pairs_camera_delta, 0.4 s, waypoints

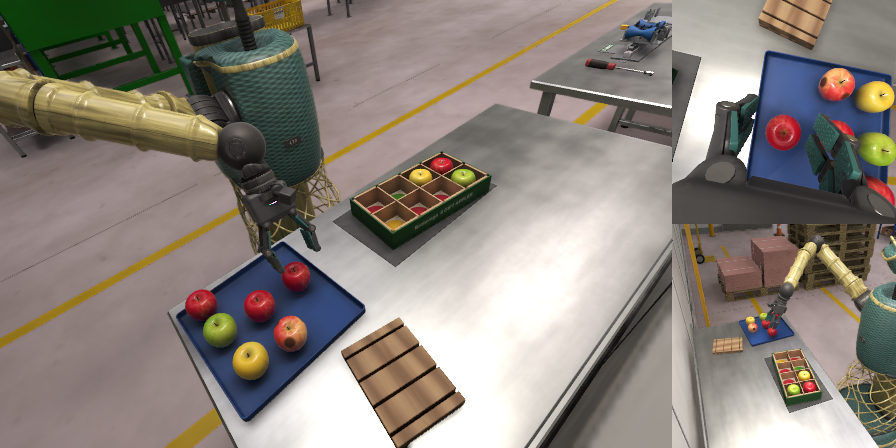R -85 60 686, 38 87 31, -81 48 -35, 72. Camera 599, -14 -73 -67

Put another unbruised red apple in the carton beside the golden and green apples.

position x=-6 y=+14 z=+4 rotation rx=-0.5 ry=+0.3 rz=+0.6
